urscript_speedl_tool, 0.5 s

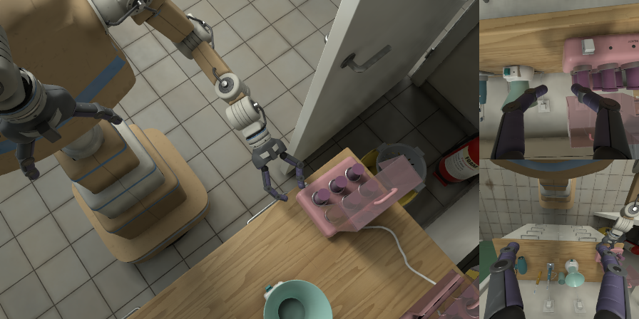R -255 549 202, 0 100 0, 79 0 61, 126, tips 0 -74 146, 0 74 147. L 136 953 226, 54 44 -72, 81 -3 59, 38, tips 0 28 146, 0 -27 147. Camera 1193, 0 95 31, 100 0 0

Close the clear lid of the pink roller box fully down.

speedl(in_tool([0.000, 0.000, 0.000, 0.00, 0.00, 0.00]), a=5) # right
rq_move(0) # right
set_thumb([0.000, 0.000, 0.000]) # right
set_index([0.000, 0.000, 0.000]) # right
speedl(in_tool([-0.155, 0.027, 0.065, 0.04, -0.42, -0.02]), a=5) # left
rq_move(177) # left
set_thumb([0.000, 0.000, 0.000]) # left
set_index([0.000, 0.000, 0.000]) # left
